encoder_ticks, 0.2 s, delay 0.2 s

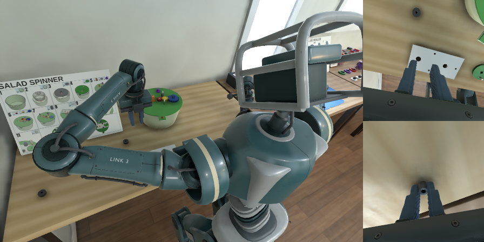R joints 91 66 -101 113 -99 92 -28, 400 -345 18, -5 -21 -98, 97 -26 0, 14. L joints 120 68 -97 119 -70 103 -128, 360 292 200, 0 1 -100, 0 -100 -1, 24. Torso joints 377. Base. Camera -164 407 695, 63 -38 -68, -44 -89 9
3083,2799,904,3328,919,3091,1730,14,3416,2823,939,3400,1251,3219,594,24,377,0,0,2048

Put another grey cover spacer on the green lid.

3093,2797,912,3331,930,3106,1732,0,3416,2823,939,3400,1251,3219,594,24,377,0,0,2048
